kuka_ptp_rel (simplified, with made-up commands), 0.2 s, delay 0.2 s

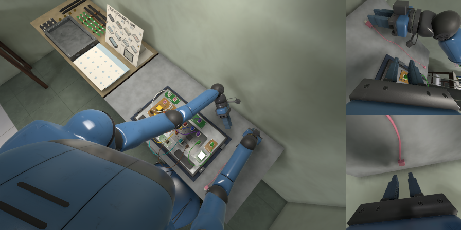R joints -7 21 69 -8 -45 11, 713 -154 62, 70 0 -71, 0 100 0, 28. L joints -6 42 43 51 -99 123, 600 -14 147, -28 -74 -61, -81 -16 57, 28. Torso joints 723. Base. Camera 153 -74 1155, 24 31 -92, 71 -71 -6

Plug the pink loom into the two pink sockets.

R: PTP_REL {A1 0.35, A2 0.45, A3 -4.25, A4 1.16, A5 4.44, A6 -1.82}
L: PTP_REL {A1 -0.01, A2 0.10, A3 -0.23, A4 -0.02, A5 0.08, A6 -0.08}
